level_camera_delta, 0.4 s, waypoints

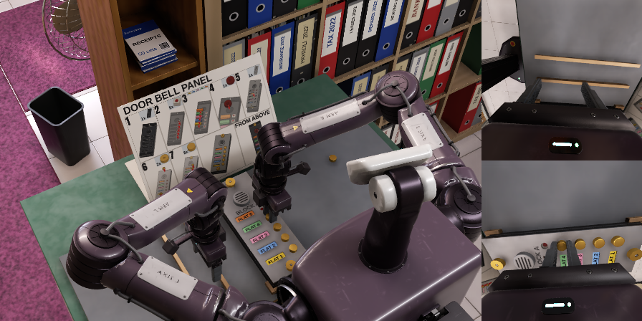R 75 1379 972, 0 100 1, 50 1 -86, 18. L -79 1320 794, 0 100 0, -51 0 86, 80. Base. Camera 1441, 0 77 64, 100 0 0

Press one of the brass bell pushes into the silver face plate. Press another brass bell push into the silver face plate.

R501502501500500500515 L499500501500500500500 B499501500
